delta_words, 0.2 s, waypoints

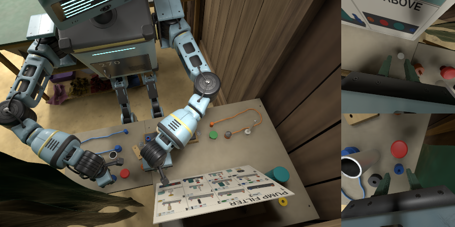R -309 836 161, 0 100 0, 52 0 -86, 44. L -92 848 196, 1 100 0, -98 1 -18, 35. Base. Camera 889, -5 87 48, 100 6 0

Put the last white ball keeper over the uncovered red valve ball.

R right 0 tipaway 0 L left 4 down 12 near 7 tipaway 0 B500500500
